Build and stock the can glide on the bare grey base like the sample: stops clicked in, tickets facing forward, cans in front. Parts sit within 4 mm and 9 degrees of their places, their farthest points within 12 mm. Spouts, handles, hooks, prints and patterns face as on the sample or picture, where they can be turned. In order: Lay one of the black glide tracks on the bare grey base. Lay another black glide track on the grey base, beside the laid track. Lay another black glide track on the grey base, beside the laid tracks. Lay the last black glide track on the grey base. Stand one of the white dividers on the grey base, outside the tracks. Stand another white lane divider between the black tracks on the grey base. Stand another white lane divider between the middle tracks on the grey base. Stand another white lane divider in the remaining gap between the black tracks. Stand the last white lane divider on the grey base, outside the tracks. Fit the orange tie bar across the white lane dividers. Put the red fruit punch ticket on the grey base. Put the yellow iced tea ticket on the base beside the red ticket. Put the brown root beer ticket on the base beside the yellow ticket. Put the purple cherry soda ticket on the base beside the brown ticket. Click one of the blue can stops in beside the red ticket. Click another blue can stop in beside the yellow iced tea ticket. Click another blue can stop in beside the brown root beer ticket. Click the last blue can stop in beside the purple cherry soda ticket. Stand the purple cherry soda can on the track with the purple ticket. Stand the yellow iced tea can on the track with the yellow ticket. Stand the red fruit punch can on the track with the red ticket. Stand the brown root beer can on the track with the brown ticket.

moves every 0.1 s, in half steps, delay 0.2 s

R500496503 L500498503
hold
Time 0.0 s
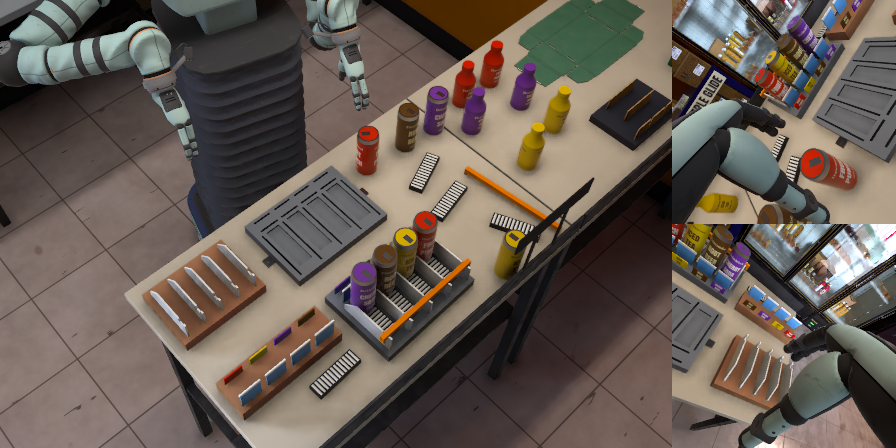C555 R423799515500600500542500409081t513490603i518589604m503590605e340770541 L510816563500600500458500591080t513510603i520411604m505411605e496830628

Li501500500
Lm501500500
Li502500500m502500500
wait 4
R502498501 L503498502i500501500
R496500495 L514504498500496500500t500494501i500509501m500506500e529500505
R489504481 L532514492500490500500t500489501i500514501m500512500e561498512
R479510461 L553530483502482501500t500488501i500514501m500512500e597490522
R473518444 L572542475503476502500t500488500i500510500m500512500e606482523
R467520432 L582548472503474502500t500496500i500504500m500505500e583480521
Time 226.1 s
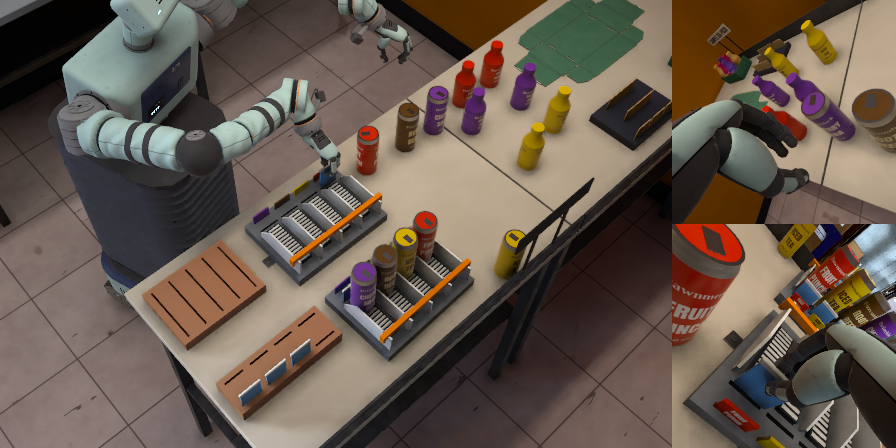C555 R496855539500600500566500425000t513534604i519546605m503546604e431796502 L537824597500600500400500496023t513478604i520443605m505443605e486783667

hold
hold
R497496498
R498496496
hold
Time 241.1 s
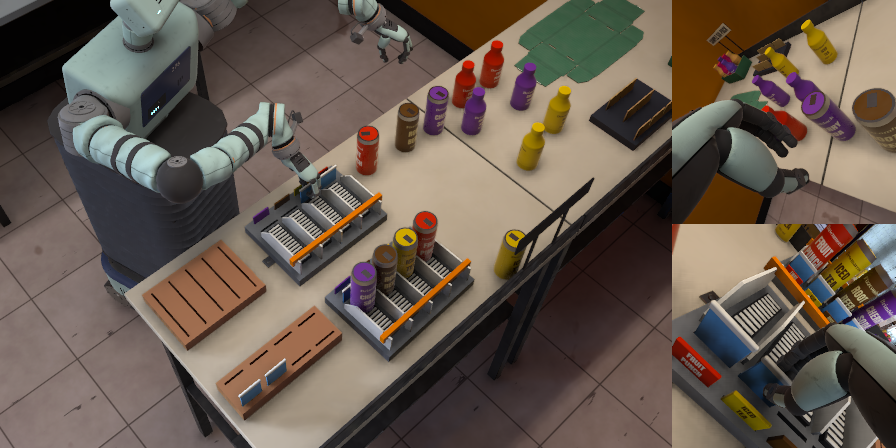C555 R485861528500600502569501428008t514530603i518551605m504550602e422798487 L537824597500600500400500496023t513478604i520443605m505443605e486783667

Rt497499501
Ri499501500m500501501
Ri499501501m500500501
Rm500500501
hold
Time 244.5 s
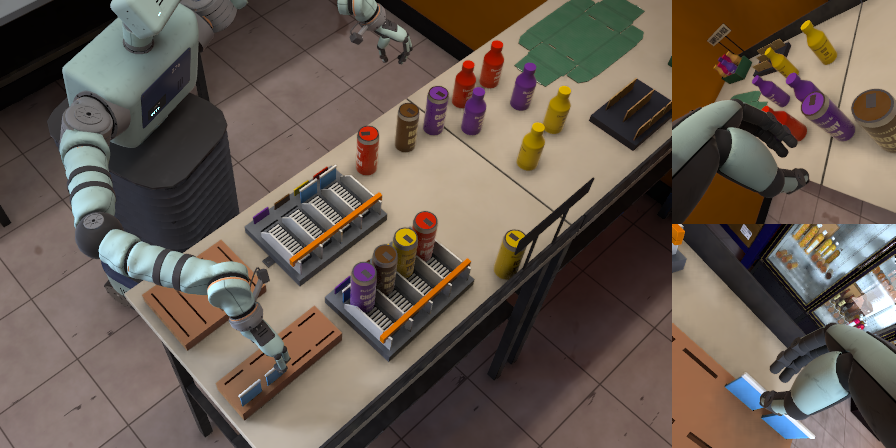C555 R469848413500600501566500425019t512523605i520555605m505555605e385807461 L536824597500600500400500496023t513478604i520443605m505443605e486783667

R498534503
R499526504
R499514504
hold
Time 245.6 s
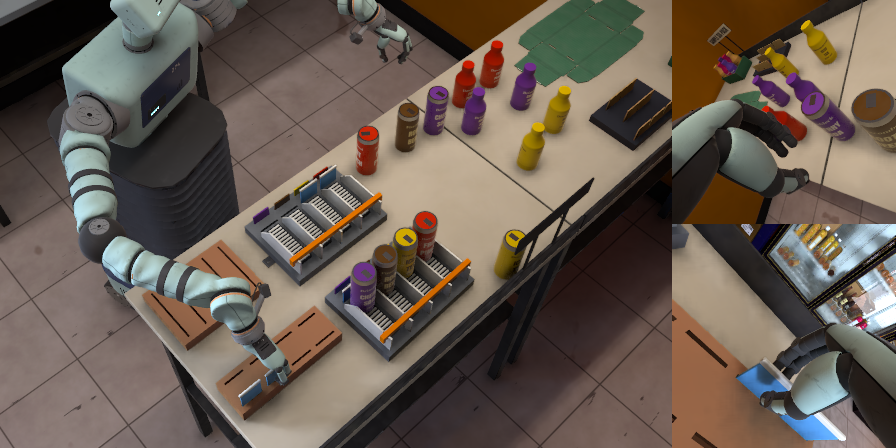C555 R469858412500600500566500425019t512523605i520555605m505555605e385811461 L536824597500600500400500496023t513478604i520443605m505443605e486783667

hold
Rt501507500i499497500m498495500
hold
Rt501508500i499496500m498495500
Rt501509499i499496500m500494499
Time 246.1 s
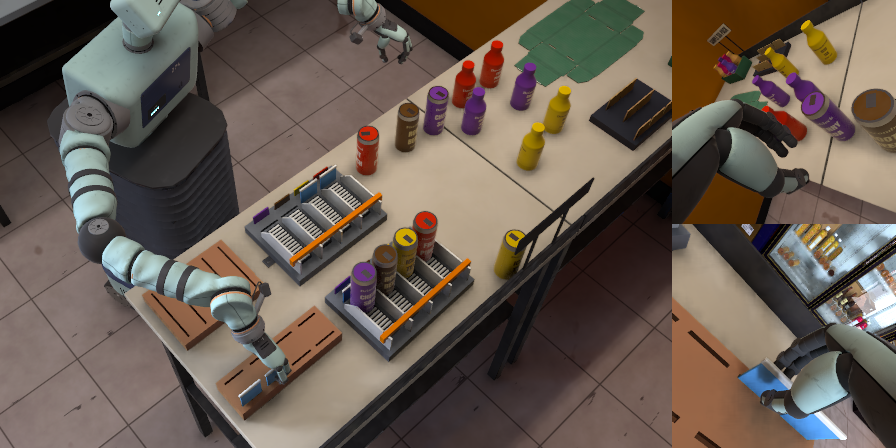C555 R469858412500600500566500425015t513526605i519554606m504553605e385811461 L536824597500600500400500496023t513478604i520443605m505443605e486783667

Rt501508498i499495499m500494498
Ri499494499m500494498
Rt501507497i499494498m500493497
Rt501510496i499494498m500493496
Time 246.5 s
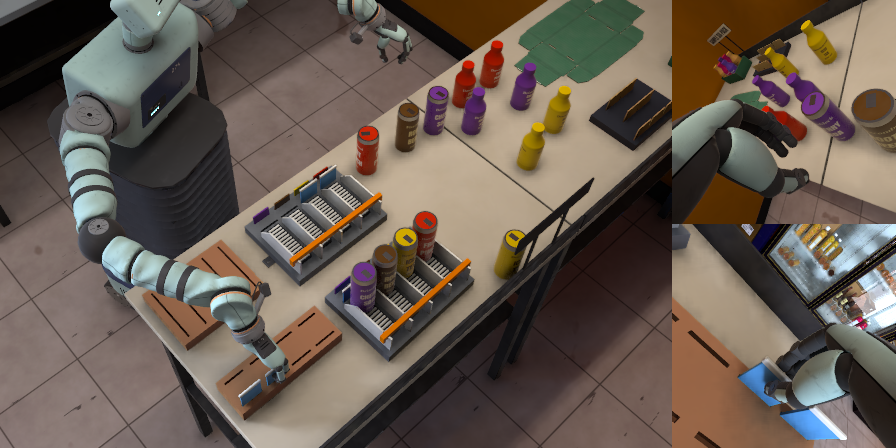C555 R469858412500600500566500425001t514534604i518549605m504548605e385811461 L536824597500600500400500496023t513478604i520443605m505443605e486783667

Rt501513495i500492497m501493496
Rt500513495m501493496
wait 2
R499478502
R498458503
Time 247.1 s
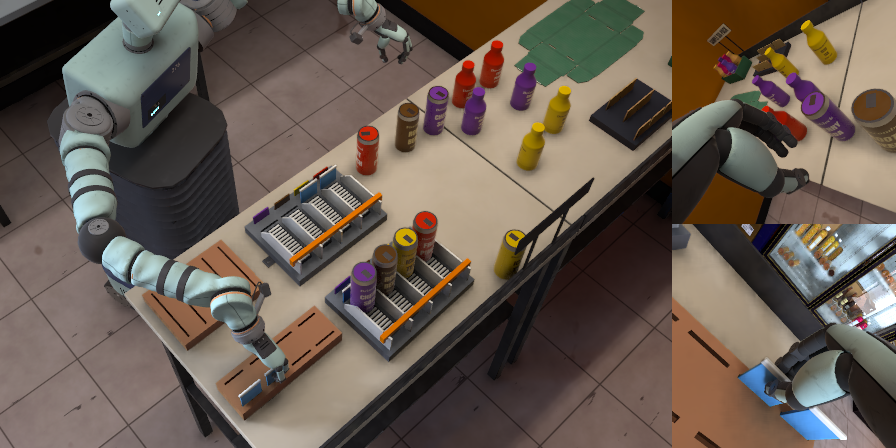C555 R469858412500600500566500425000t514534604i519546605m504546604e385811461 L536824597500600500400500496023t513478604i520443605m505443605e486783667

R497440508
R498428519
R499440550
R502460582
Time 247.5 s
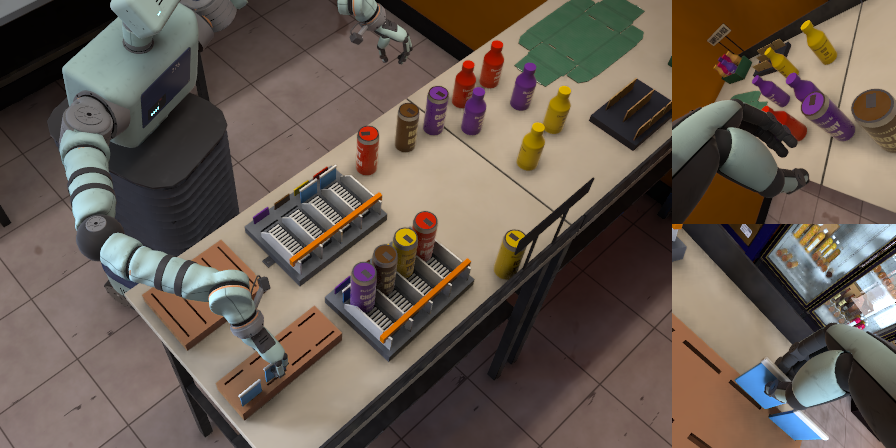C555 R469851413500600500566500425000t514534604i519546605m504545603e385808461 L536824597500600500400500496023t513478604i520443605m505443605e486783667

R503476601
R504488609
R505494612502500501500e498480503
R503496614
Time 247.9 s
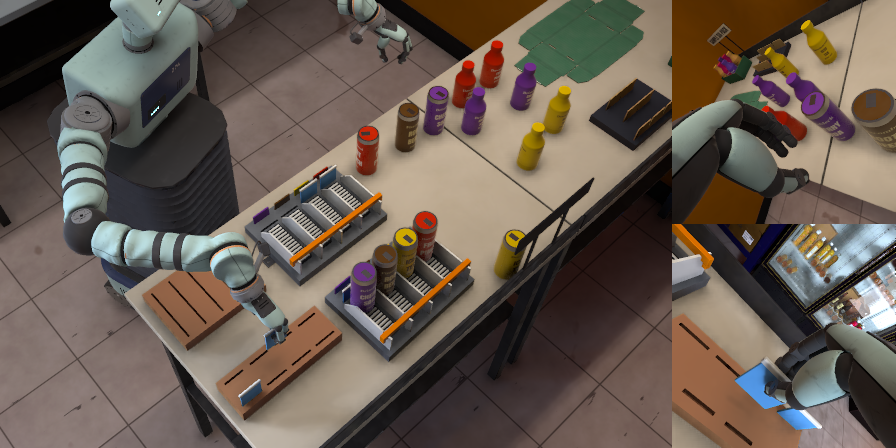C555 R469841428500600499566499425000t514534604i519546605m504545603e380802461 L536823597500600500400500496023t513478604i520443605m505443605e486783667

R503494614
R503494611
R503494611
R503494614
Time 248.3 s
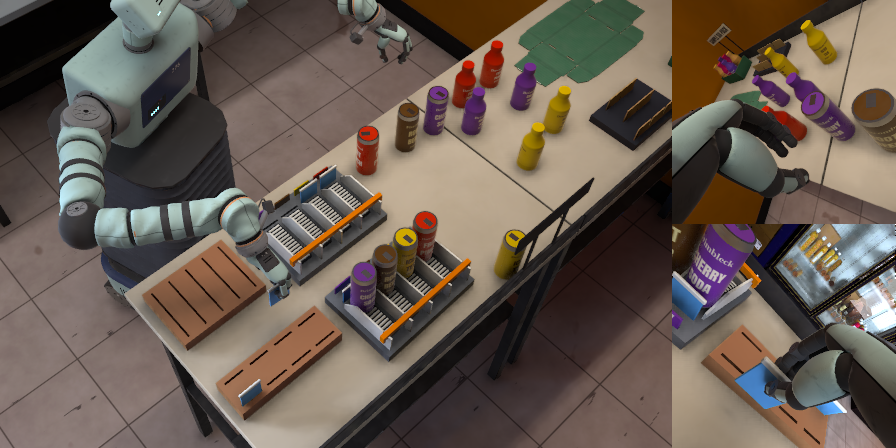C555 R470840453500600499565499424000t514534604i519546605m504545603e380798462 L536824597500600500400500496023t513478604i520443605m505443605e486783667

R505494612
R503494611
R503494611
R503494611
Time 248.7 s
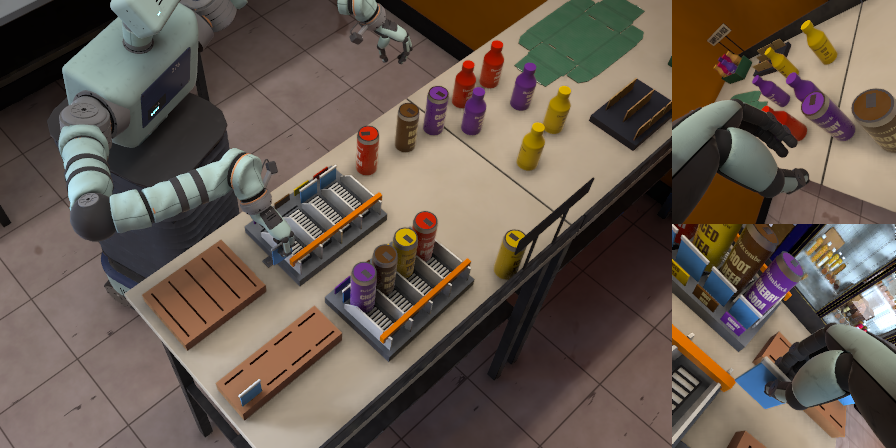C555 R472840477500600500565500424000t514534604i519546605m504545603e387794464 L536824597500600500400500496023t513478604i520443605m505443605e486783667

R503494611
R503496608
R501510597
R500528578
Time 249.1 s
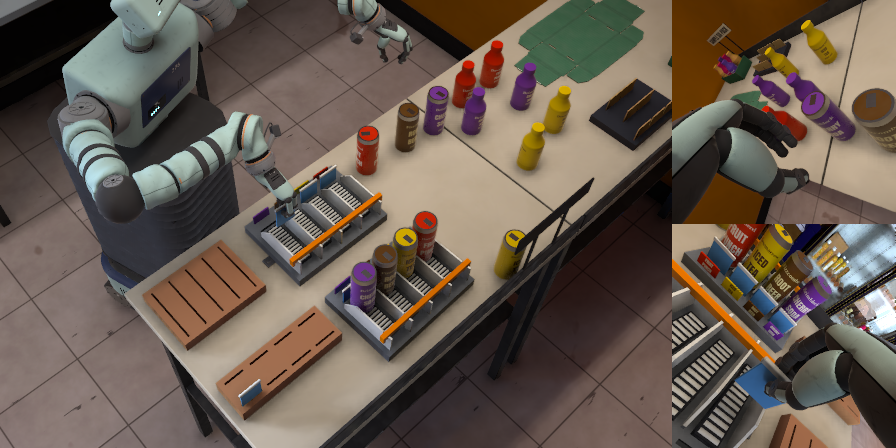C555 R473839501500600500565500424000t514534604i519546605m504545603e399789471 L537824597500600500400500496023t513478604i520443605m505443605e486783667

R500550546
R499564514
R497556500
R496536499
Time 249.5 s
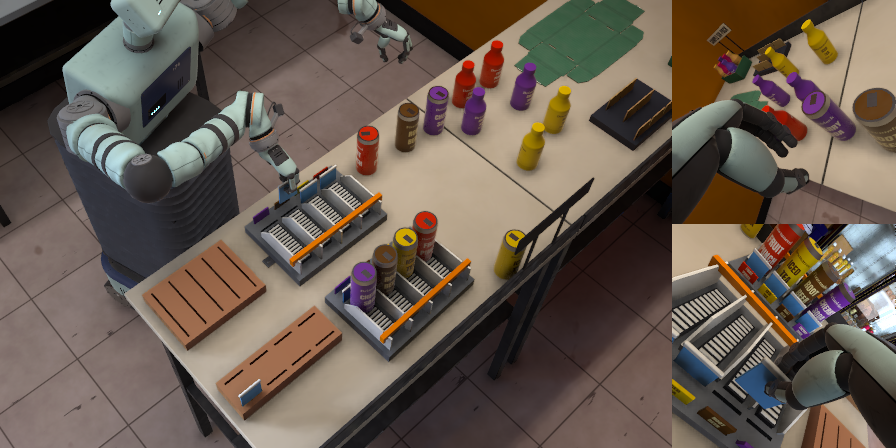C555 R474846518500600500565500424000t514534604i519546605m504545603e411788480 L537824597500600500400500496023t513478604i520443605m505443605e486783667

R496516499
hold
hold
hold
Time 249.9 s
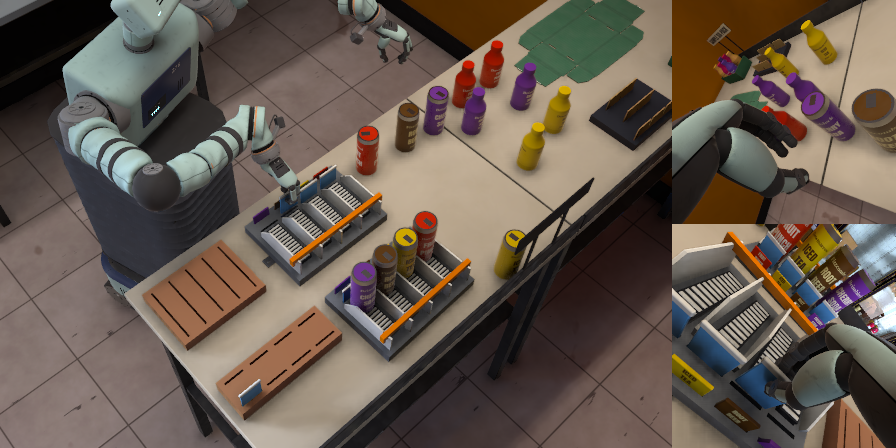C555 R473855519500600500565500424000t514534604i519546605m504545603e413793479 L537824597500600500400500496023t513478604i520443605m505443605e486783667

hold
hold
R497498498
R497498498
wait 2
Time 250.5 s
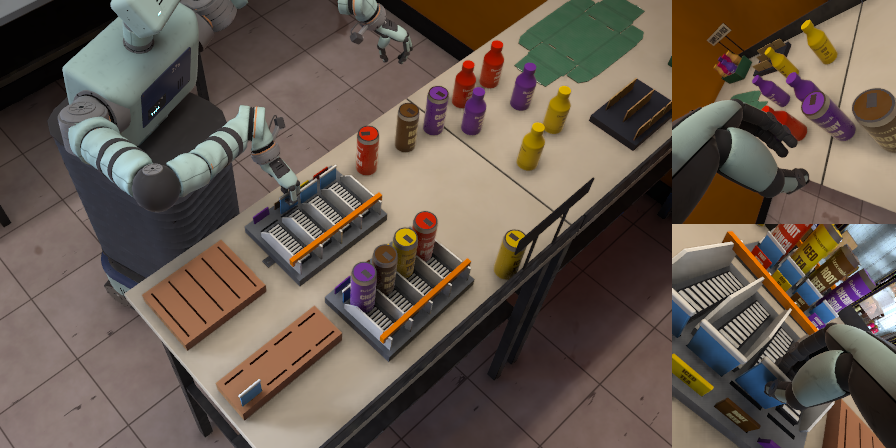C555 R473855518500600500566500424000t514534604i519546605m504545603e412793479 L537824597500600500400500496023t513478604i520443605m505443605e486783667

R497500498500498500500
R497504498502492497500
R496506499505490496500
R496506499
R497506500
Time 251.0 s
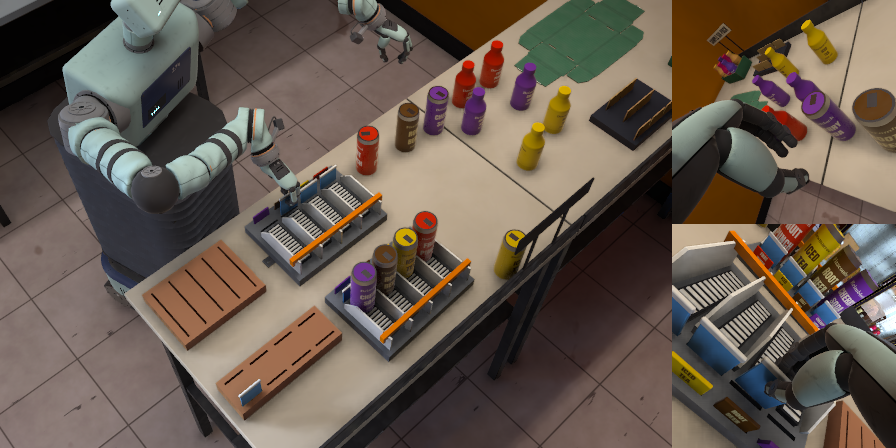C555 R473856518501600501568500426000t514534604i519546605m504545603e412795478 L537824597500600500400500496023t513478604i520443605m505443605e486783667

R497508500
R497506500
R497506500
R497506500
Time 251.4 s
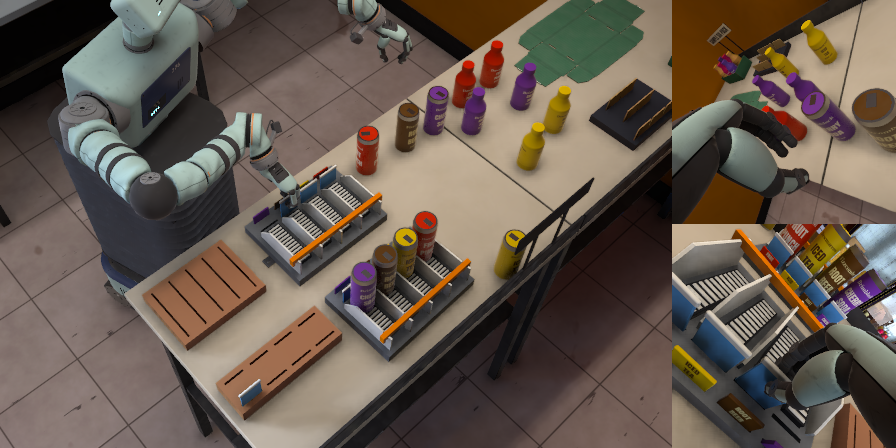C555 R473858518501600502569501428000t514534604i519546605m504545603e411797477 L537824597500600500400500496023t513478604i520443605m505443605e486783667

R497506500
R497506500
R496506499
R497504498
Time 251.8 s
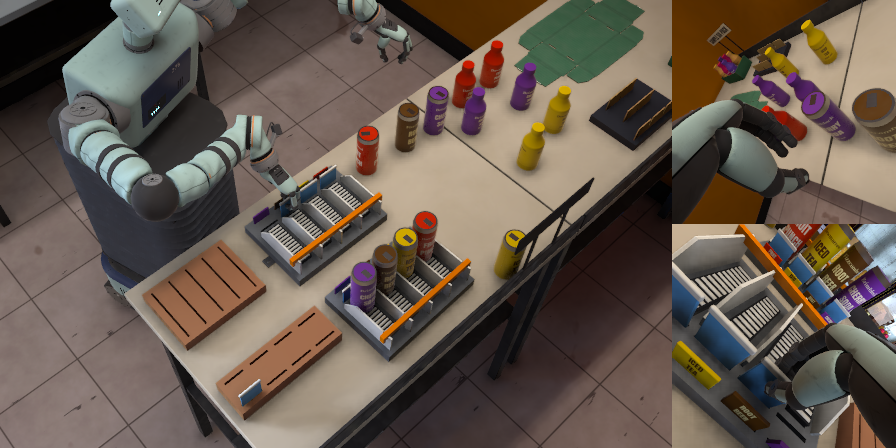C555 R473860518501600502569501428000t514534604i519546605m504545603e411798477 L537824597500600500400500496023t513478604i520443605m505443605e486783667

hold
hold
hold
Rt498495499i500504500m500504499
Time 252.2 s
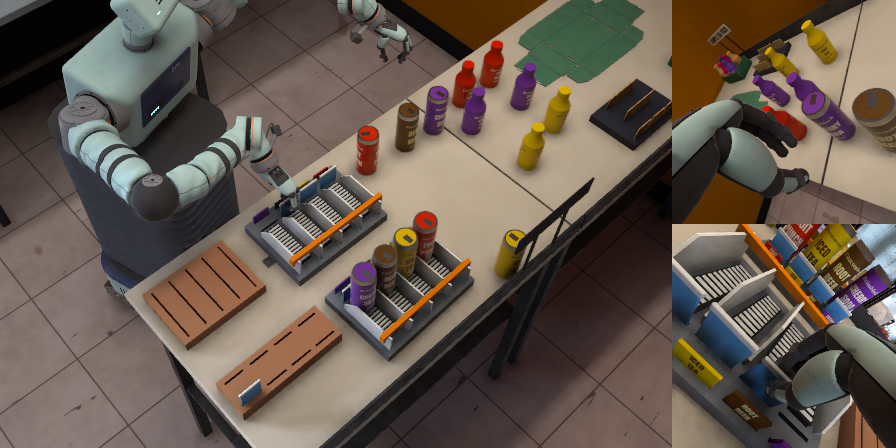C555 R473861518501600502569501428000t514534604i519546605m504545603e411799476 L536824597500600500400500496023t513478604i520443605m505443605e486783667

Rt499497499i499504500m501504500
R497502500t500497499m501504500
Rt500494500i499504500m500504500
Rt499494500i501504500m500504500
Rt498495501i501504500m499505501
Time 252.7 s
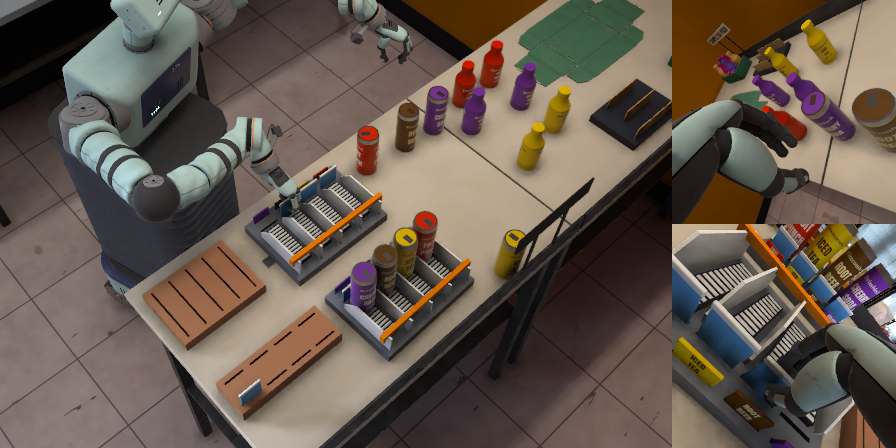C555 R473862518501600502569501428006t513531603i518549605m505549603e412799477 L537824597500600500400500496023t513478604i520443605m505443605e487783667

Ri500503501m499503502
hold
hold
Rm500500501
hold
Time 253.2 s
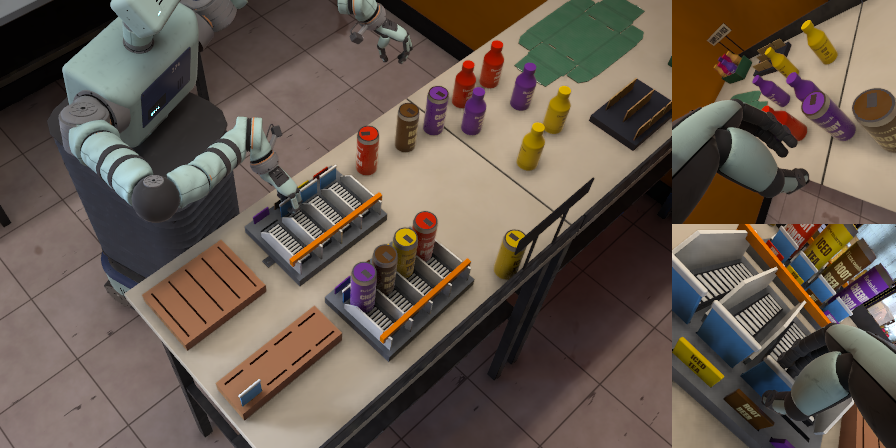C555 R473862518501600502569501428017t511525604i518554605m504554605e412799477 L537824597500600500400500496023t513478604i520443605m505443605e486783667

hold
R497482500t501499501i502501500m502501500
R497464498
R496444492
R494430478
R489438449
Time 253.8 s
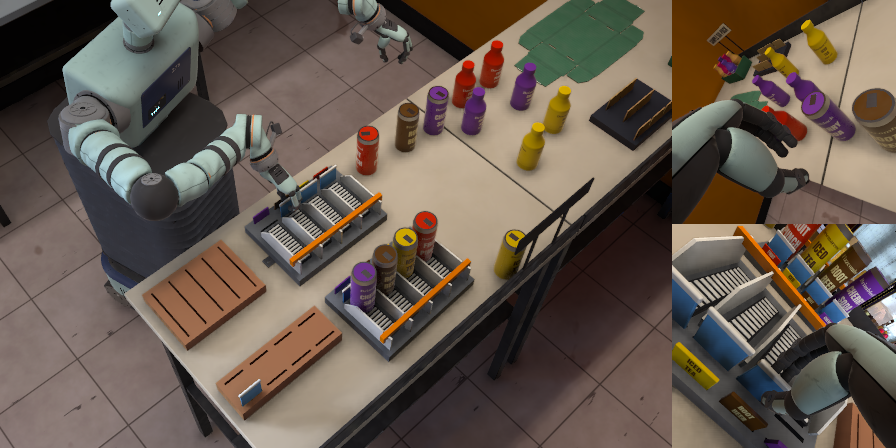C555 R473858518501600502569501428019t512524605i519555605m505555605e411797477 L537824597500600500400500496023t513478604i520443605m505443605e486783667

R485456421500502500500
R484474402
R484486397
R481494397497502500500
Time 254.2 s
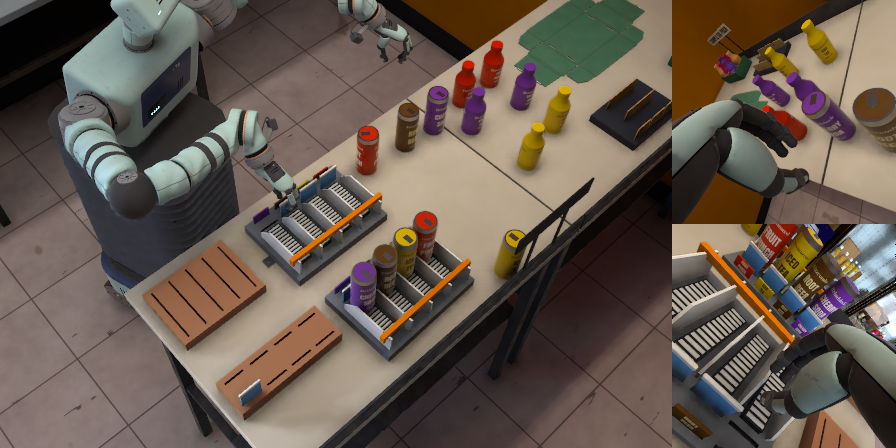C555 R471846507501600502569501428019t512524605i520555605m506555605e401791471 L537824597500600500400500496023t513478604i520443605m505443605e486783667

R482494398
R484494399
R482494398
R482494398499502502500
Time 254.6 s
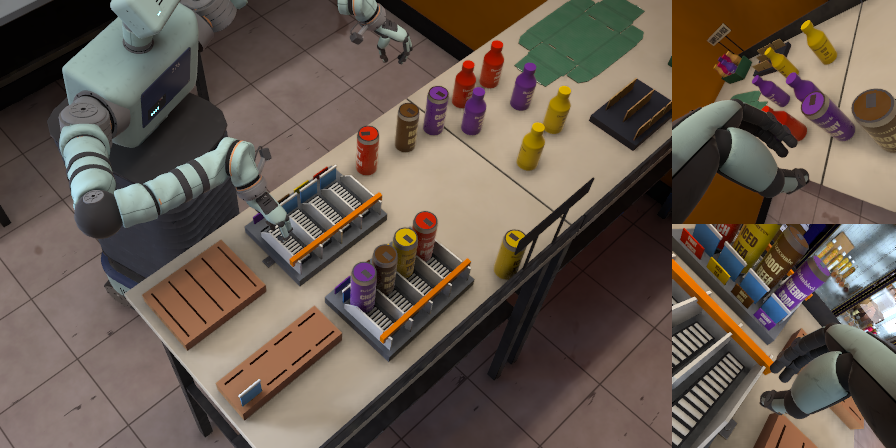C555 R468844484501600502568501427019t512524605i520555605m506555605e386794464 L537824597500600500400500496023t513478604i520443605m505443605e486783667

R484494399
R484494399498502499500
R481494400
R481494400
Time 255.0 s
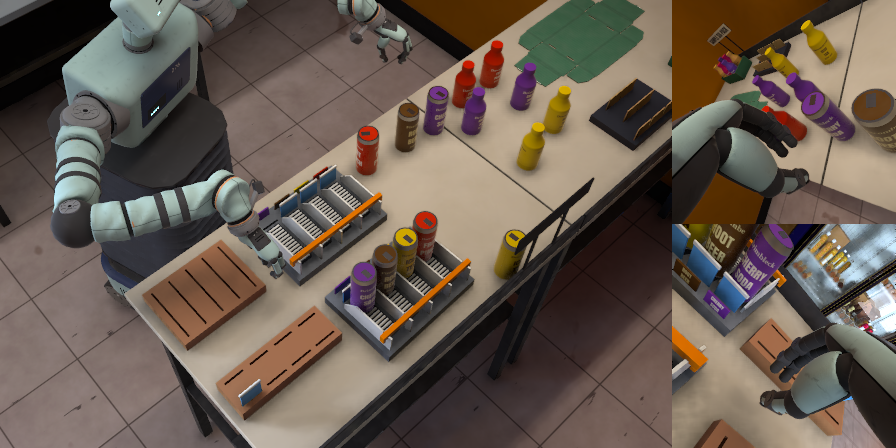C555 R465843461500600502568501426019t512524605i520555605m506555605e375797461 L536823597500600500400500496023t513478604i520443605m505443605e486783667

R484492399497502500500
R484492399
R483494401
R484494402
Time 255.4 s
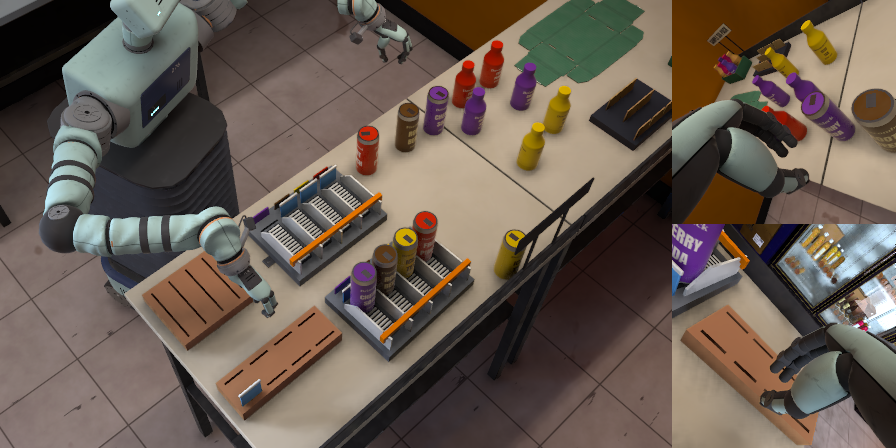C555 R462842438500600501567501426019t512524605i520555605m506555605e370799460 L536823597500600500400500496023t513478604i520443605m505443605e486783667

R484498402498502499500
R485508405
R486518413497502500500
R491532440
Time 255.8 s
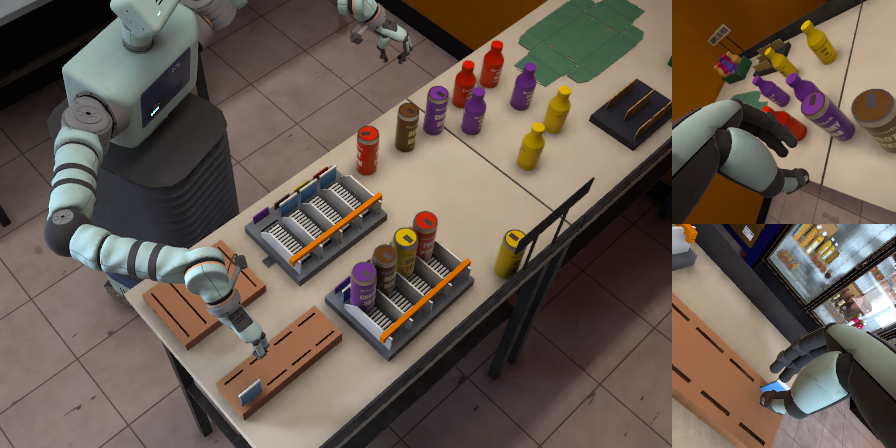C555 R459842419500600501567501425019t512524605i520555605m506555605e373802460 L536824597500600500400500496023t513478604i520443605m505443605e486783667

R496540469
R499542489
R498538499
R499534504e507512500
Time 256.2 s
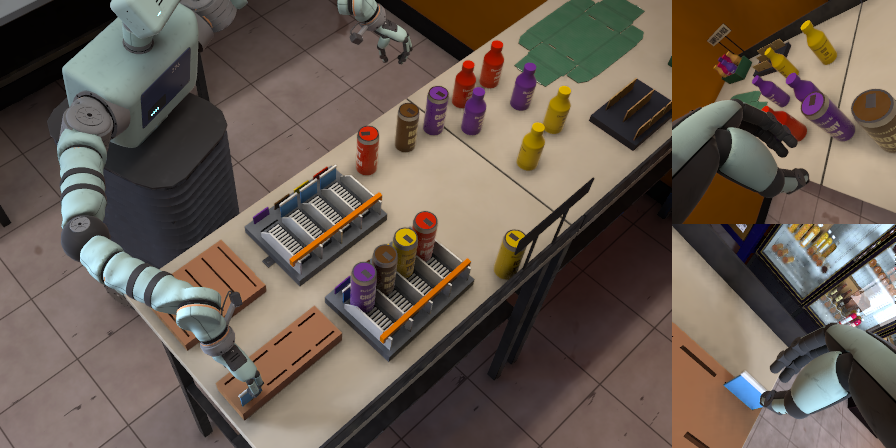C555 R456849401500600501566501425019t512524605i520555605m506555605e379808460 L536824597500600500400500496023t513478604i520443605m505443605e486783667

R499528504
R499512504
hold
R499496502
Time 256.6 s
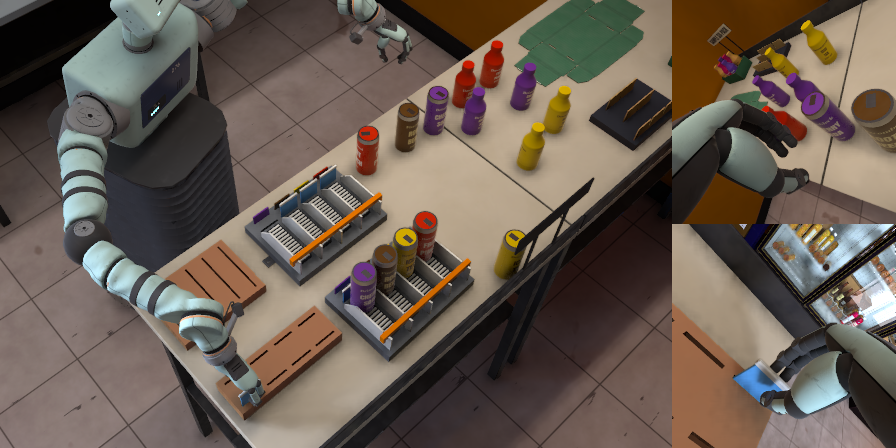C555 R456857401500600500566500425019t512524605i520555605m506555605e379810460 L536823597500600500400500496023t513478604i520443605m505443605e486783667

hold
hold
hold
hold
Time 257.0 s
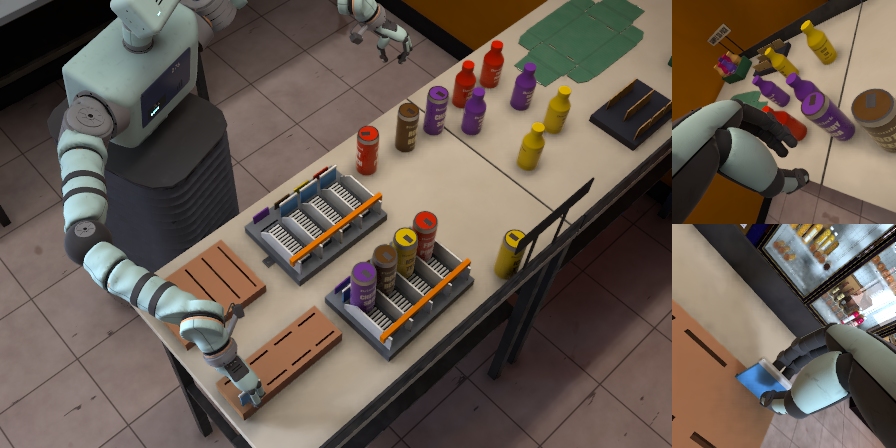C555 R456858401500600500566500425019t512524605i520555605m506555605e379811460 L536824597500600500400500496023t513478604i520443605m505443605e486783667

R499496504
R500496507
hold
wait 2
Rt501508499i499497500m498495499
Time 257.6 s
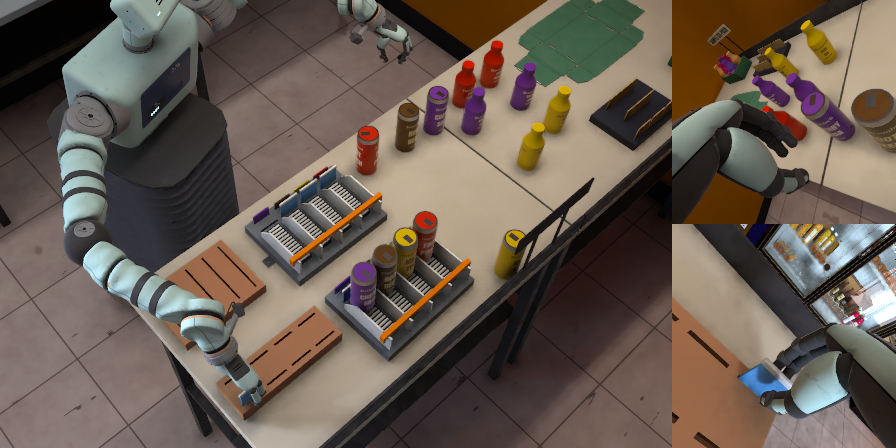C555 R456858401500600500566500425019t512524605i520555605m506555605e379811460 L536824597500600500400500496023t513478604i520443605m505443605e486783667

hold
Rt501508499i499497500m498495499
Rt501508499i499496500m499495500
Rt501507499i499495499m500495499
Ri499495499m500495499
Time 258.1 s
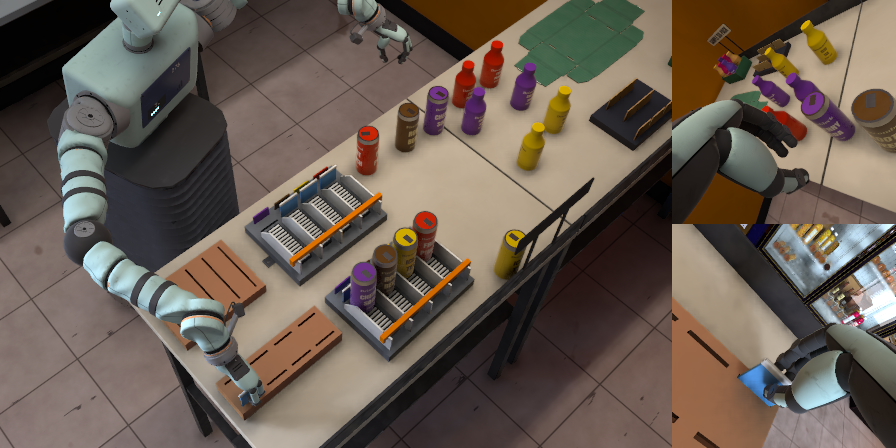C555 R456858401500600500566500425007t513532604i519552606m503550604e379811460 L536824597500600500400500496023t513478604i520443605m505443605e486783667

Rt501506498i499494498m501494497
Rt501509497m501493497
Rt501512496i500495499
Rt501513495m500493496
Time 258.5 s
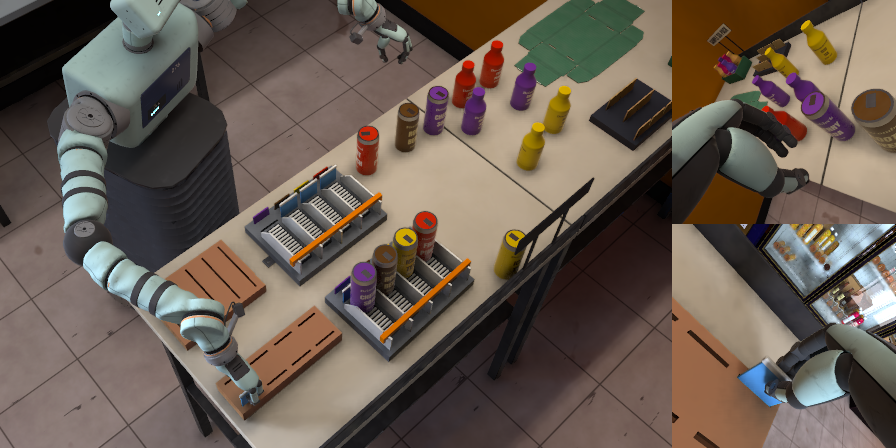C555 R456858401500600500566500425000t514534604i518548605m504547604e379811460 L536824597500600500400500496023t513478604i520443605m505443605e486783667

Rt500514494
Rt500514494
R498494503
R498480503
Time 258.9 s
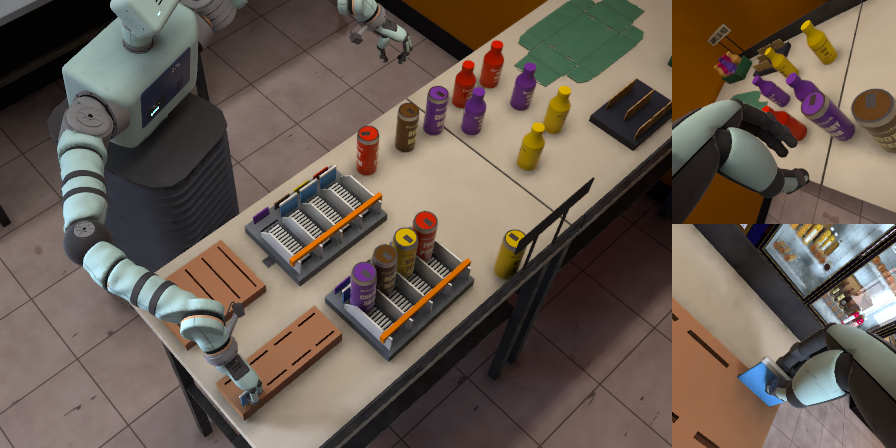C555 R456858401500600500566500425000t514536604i518548605m503547604e379811460 L536824597500600500400500496023t513478604i520443605m505443605e486783667

R499462504
R499446517
R499440537
R500452566
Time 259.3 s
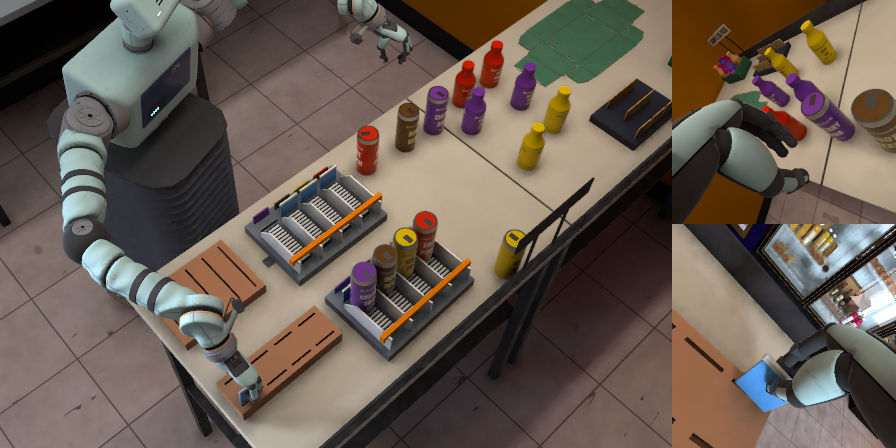C555 R456853402500600500566500425000t514536604i518548606m503547604e378809460 L536824597500600500400500496023t513478604i520443605m505443605e486783667

R502470592
R502482605
R504488609
R506490610e490478503 L499498502
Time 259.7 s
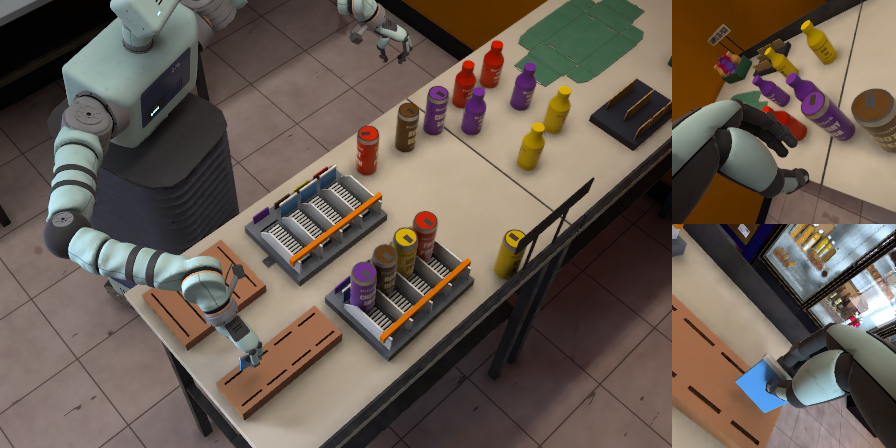C555 R457845418500600499566499425000t514536604i518548606m503547604e371803459 L536823597500600500400500496023t513478604i520443605m505443605e486783667

R504492609
R504490609
R504490609
R504490609
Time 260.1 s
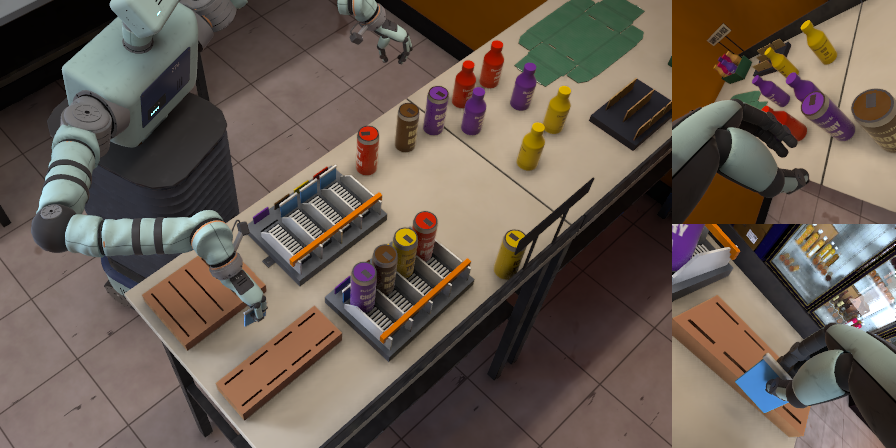C555 R458843439500600499566499424000t514536604i518548606m503547604e367798460 L536824597500600500400500496023t513478604i520443605m505443605e486783667

R505492612
R506492610
R504490609
R504490609
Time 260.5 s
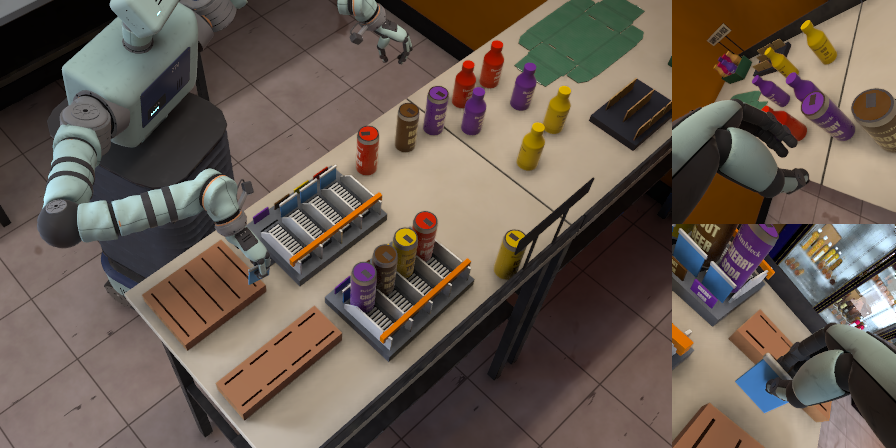C555 R459841465500600499566499424000t514536604i518548606m503547604e371796461 L536824597500600500400500496023t513478604i520443605m505443605e486783667

R504490609
R503492608
R502496605
R502510592502500501500
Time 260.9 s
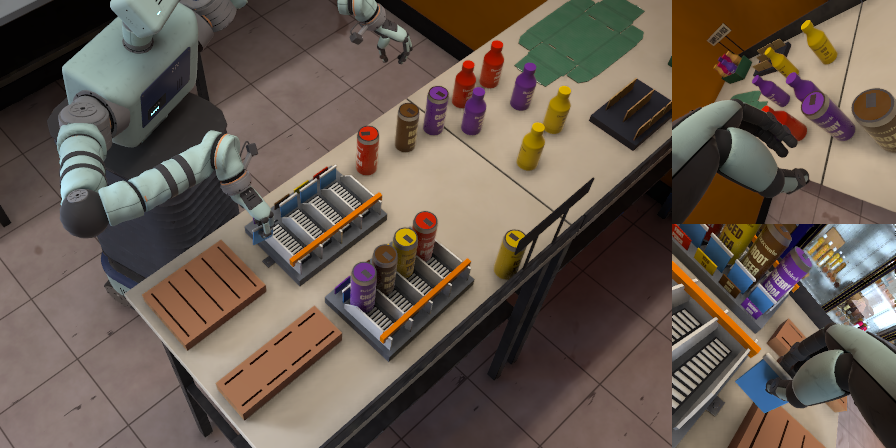C555 R461840489500600499566499425000t514536604i518549606m503547604e382792464 L536824597500600500400500496023t513478604i520443605m505443605e486783667

R504526574
R501548541
R497562513
R496554502
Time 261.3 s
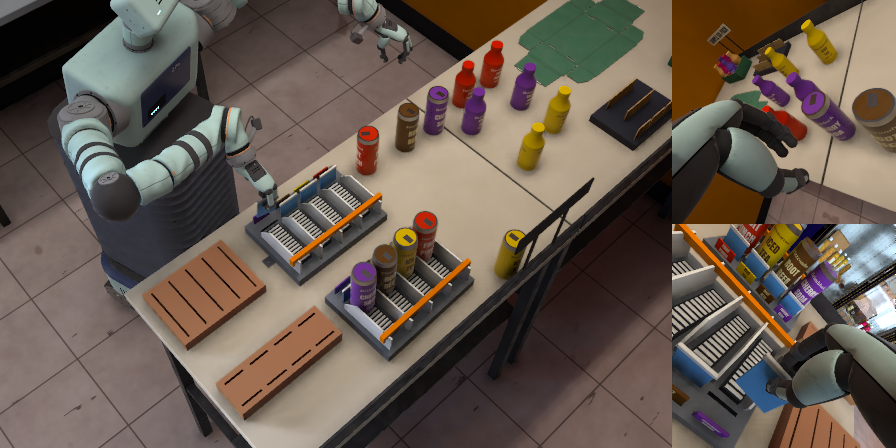C555 R462844508500600500565500424000t514536604i518549606m503547604e396788470 L537824597500600500400500496023t513478604i520443605m505443605e486783667

R496536499
R497516500
hold
R497498500
